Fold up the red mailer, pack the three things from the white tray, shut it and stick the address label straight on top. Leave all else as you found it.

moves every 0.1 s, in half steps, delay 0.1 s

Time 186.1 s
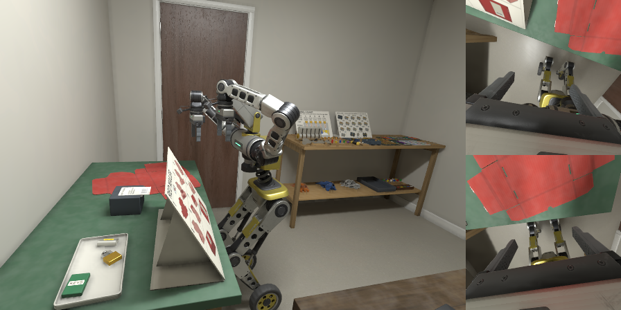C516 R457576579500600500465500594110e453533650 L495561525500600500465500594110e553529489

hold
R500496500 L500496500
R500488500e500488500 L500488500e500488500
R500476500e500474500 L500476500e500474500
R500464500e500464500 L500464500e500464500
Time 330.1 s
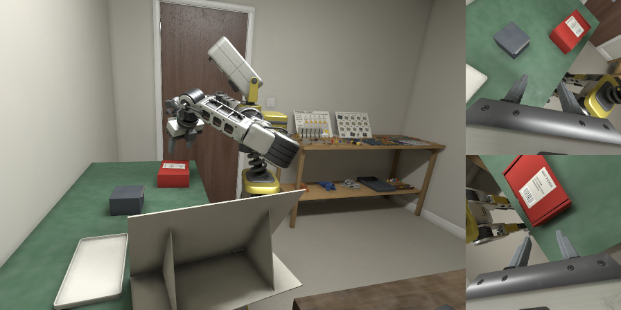C516 R429585608515590459404523515050e484530665 L460559462472581551573484566060e536543415

L560474395509464486500
L560476395509464485500
L560478395511464485500e535510516
Re500494498 L560480393511464485500e539490518
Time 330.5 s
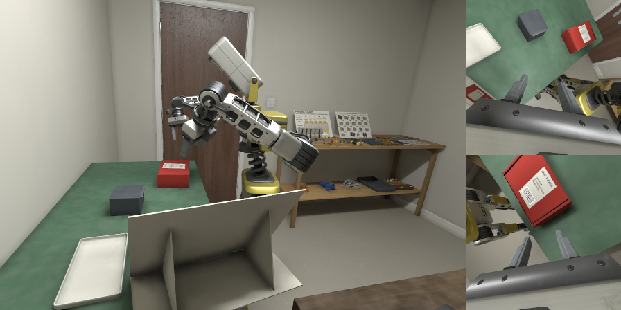C516 R429585608515590459404523515050e484530665 L474554439467581549550472582060e551547420

L560484393509464485500e547456521
Re500496500 L562486394509464485500e549430525
L560488393509462485500e535428522
L561490391507462484500e519438517
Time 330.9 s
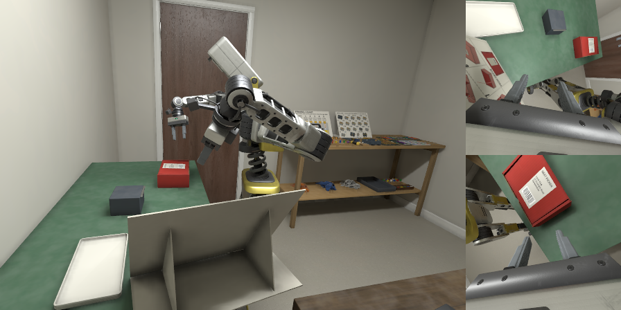C516 R429585608515590460404523515050e484529664 L487550416462581545522460589060e561540425

L561494391507464486500e503440510
L561494391509464486500e488448501
L560492393509462487500e473456490
L558496393509462485500e455458483
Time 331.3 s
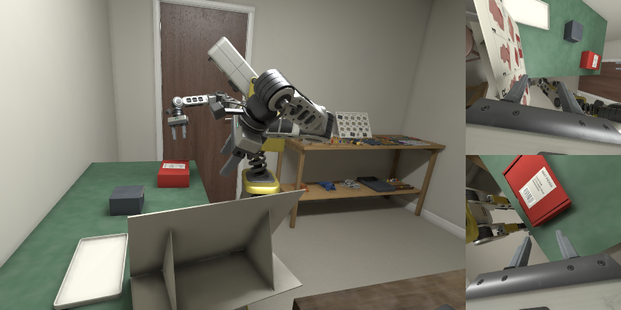C516 R429585608515590459404523515050e484529664 L501548392459582540492453588060e563527427

L552508401509464485500e443472477
L539524416507468486500
L506548460504480492500
L480564503500492496500
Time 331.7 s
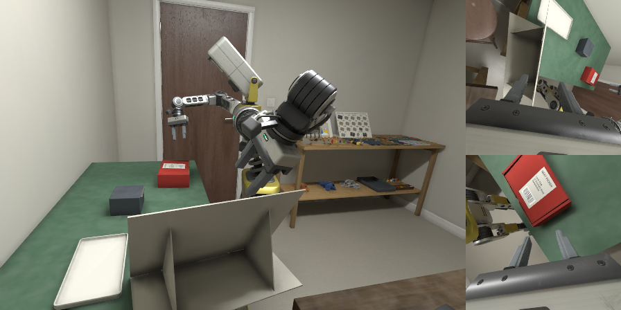C516 R429585608515590460404523516050e484529664 L511551373457583535466449579060e552522423

L481544513
L494514506
hold
hold
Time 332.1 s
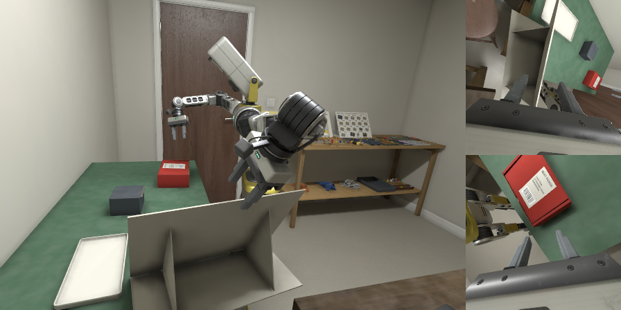C516 R429585608515590460404523515050e484529664 L508559375458584534464450579060e555525423

L487524509
L475548519
L473556522
L475552521500500500476
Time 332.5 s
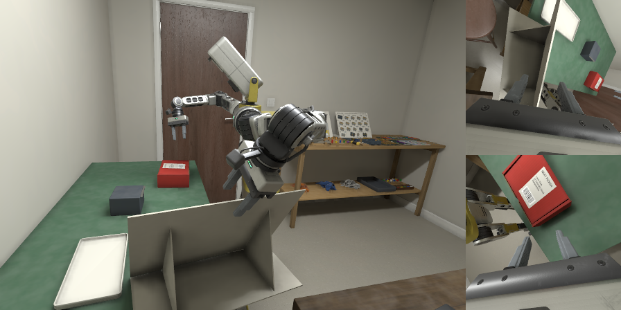C516 R429585608515590460404523515050e484529664 L504566378458584534464450579060e557527424

L485530513
L496510506
hold
L500500500500500500476
